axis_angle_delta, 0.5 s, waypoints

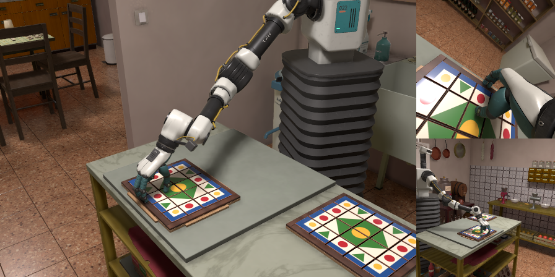R 389 -738 50, 0 0 -100, 42 -91 0, 57, tips 15 10 124, 24 82 125, 7 83 125, -10 42 57, -22 41 52. Base. Camera 1455 -749 751, -88 15 -45, 18 98 -3

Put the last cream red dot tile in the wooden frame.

position: -0.1 0.2 1.5; gripper: 6.1; thumb: 0.0 -0.1 0.0; index: 0.0 0.2 0.0; middle: 0.0 0.2 0.0; ring: 0.0 -0.2 0.9; little: 0.0 -0.1 0.6
base: 0.0 0.0 0.0
